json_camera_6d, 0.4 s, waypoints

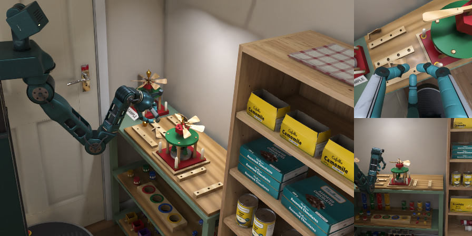R -104 4 2052, 41 66 62, -30 75 -59, 19, tips 0 -18 152, 15 9 152, -15 9 152. Base. Camera 1193, 4 -87 -50
{"arm": {"position": [-0.104, 0.004, 2.052], "rotation": [0.859, -0.055, -0.509, -0.304, 0.746, -0.593], "gripper": 0.019, "thumb": [0.000, -0.018, 0.152], "index": [0.015, 0.009, 0.152], "middle": [-0.015, 0.009, 0.152]}, "base": [0.000, 0.000, 0.000]}

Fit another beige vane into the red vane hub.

{"arm": {"position": [-0.105, 0.003, 2.053], "rotation": [0.859, -0.055, -0.509, -0.304, 0.746, -0.593], "gripper": 0.019, "thumb": [0.000, -0.018, 0.152], "index": [0.016, 0.009, 0.152], "middle": [-0.015, 0.009, 0.152]}, "base": [0.031, 0.003, 0.219]}
